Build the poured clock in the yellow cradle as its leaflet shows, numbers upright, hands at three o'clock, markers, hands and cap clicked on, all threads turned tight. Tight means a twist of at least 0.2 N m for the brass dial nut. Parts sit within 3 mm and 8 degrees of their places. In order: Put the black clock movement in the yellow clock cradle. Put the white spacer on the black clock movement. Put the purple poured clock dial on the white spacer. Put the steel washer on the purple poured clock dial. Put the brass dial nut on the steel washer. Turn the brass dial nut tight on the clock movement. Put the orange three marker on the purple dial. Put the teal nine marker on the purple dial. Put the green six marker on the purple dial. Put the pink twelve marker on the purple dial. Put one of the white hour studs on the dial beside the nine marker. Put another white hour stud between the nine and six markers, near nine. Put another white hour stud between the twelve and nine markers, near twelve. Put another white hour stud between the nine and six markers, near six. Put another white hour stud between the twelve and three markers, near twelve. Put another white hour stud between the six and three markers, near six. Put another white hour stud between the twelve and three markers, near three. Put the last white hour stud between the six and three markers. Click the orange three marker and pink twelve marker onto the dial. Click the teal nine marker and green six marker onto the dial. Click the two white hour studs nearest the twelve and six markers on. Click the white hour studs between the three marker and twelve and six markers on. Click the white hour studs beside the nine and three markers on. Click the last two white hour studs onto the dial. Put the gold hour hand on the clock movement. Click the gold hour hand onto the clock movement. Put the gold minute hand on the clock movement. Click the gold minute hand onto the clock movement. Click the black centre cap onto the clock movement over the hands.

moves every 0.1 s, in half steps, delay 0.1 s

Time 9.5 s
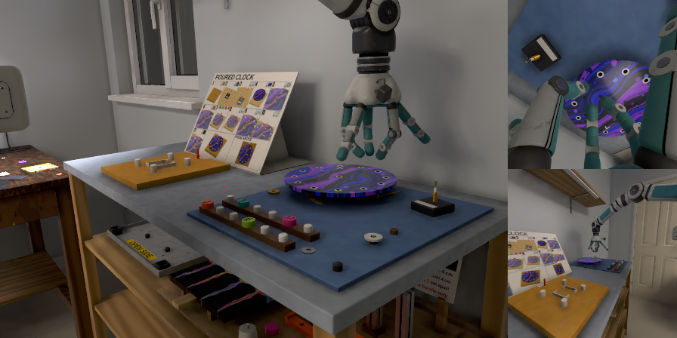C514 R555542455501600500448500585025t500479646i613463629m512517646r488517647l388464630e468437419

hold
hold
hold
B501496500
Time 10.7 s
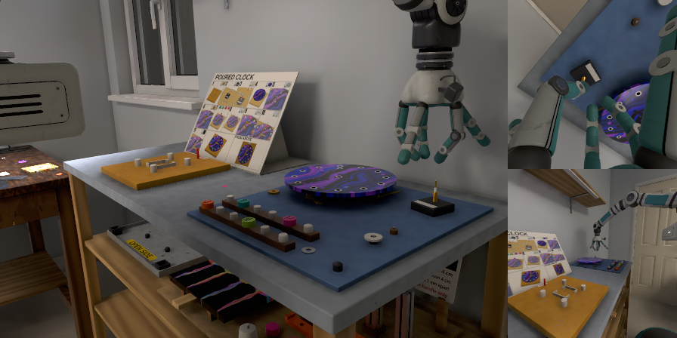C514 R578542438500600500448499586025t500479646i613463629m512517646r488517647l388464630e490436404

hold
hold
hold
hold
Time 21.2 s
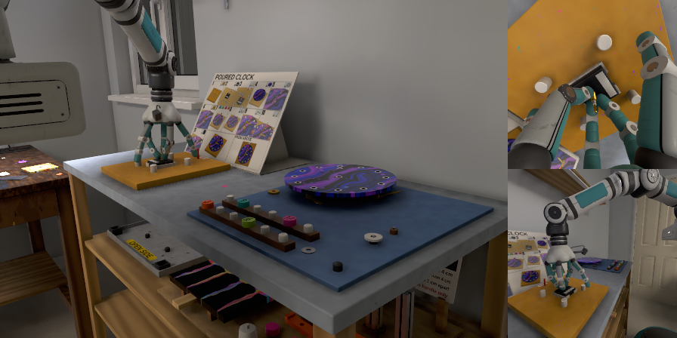C514 R432559548493600495436499576006t500489647i589471645m507509647r494508647l410471645e426452459

Rt500493500i508497496m504506499r496506500l492498496
Rt500492500i513496492m504507500r495507500l487496492
Rt500495500i516495490m502505500l487496492
Rt500498500i513496491l488496491
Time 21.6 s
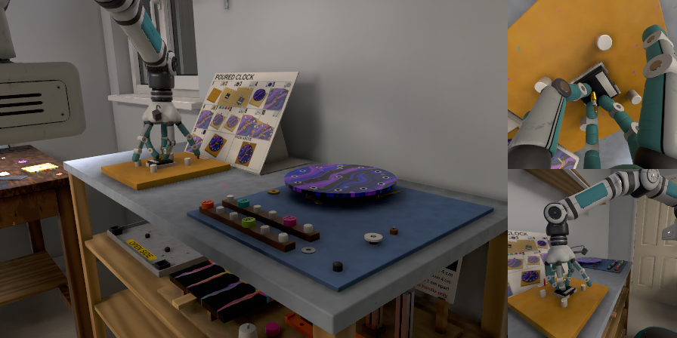C514 R432559548493600495436499576019t500482646i598468640m511515646r490513646l402468641e426452459

Ri510497493l488496491
Ri508497494r500501500
R499488496l494498495
R499478496
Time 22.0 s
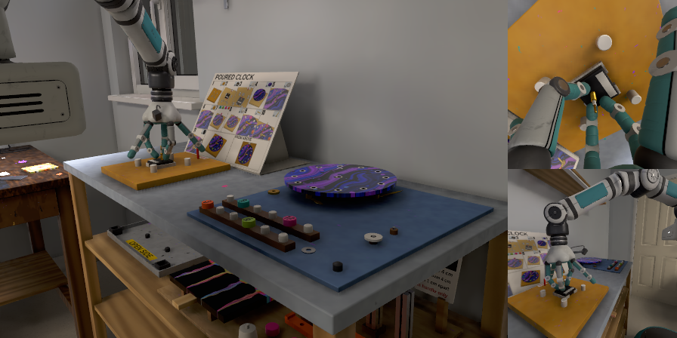C514 R432559548493600495436499576022t500481646i611464631m511516646r489515647l389464631e426452459

R501462496i501500499
R501452496
R500458498i502499498
R498472498i503499497
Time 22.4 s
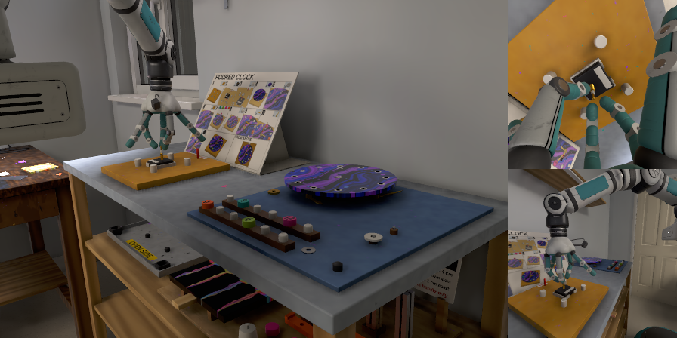C514 R432550548493600495436499577022t500481646i611464631m511516646r489515647l387463629e426447457

R499486496i502499498
hold
Ri501500499
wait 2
Rt500490504i497501502m506508504r494508504l504501503
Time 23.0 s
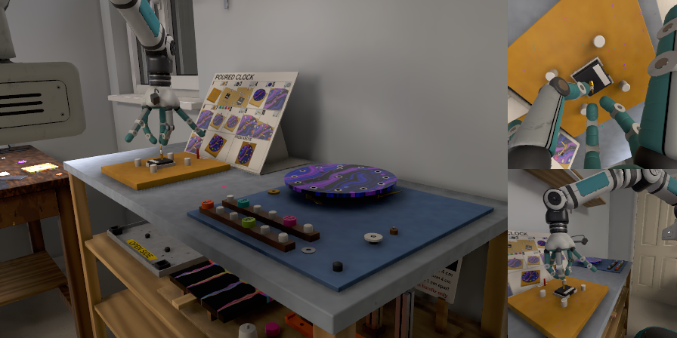C514 R432548547493600495436499576022t500481646i611464630m511516646r489515647l387463629e426445457

Rt500467507i489503508m520526507r481527507l512504509
Rt500450505i481506513m533545504r467546504l521507514
Rt500445497i480506511m535548497r465548496l522507513
Rt500461494i487504506m525534493r475534493l516505509
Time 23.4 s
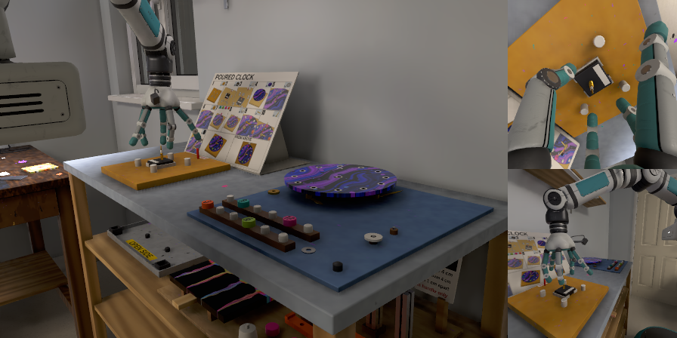C514 R432548547493600495436499576101t500441654i595469643m535547654r466547654l402468640e426445457

Rt500476494
Rt500490497
hold
R501496496t500505499i499501499m499499499r500500499l502501500
